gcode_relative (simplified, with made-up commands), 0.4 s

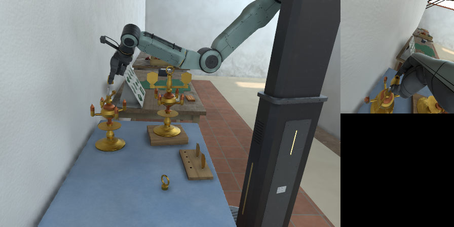R 285 678 337, 9 33 -94, 98 -19 3, 10, tips 19 36 148, 21 76 149, 9 54 76, -14 52 67. Base. Camera -868 774 602, 89 -31 -35, -31 -95 5

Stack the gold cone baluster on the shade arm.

G91 G1 X-6.5 Y9.3 Z-1.9 A-0.3 B-0.5 C-1.5 S0.0
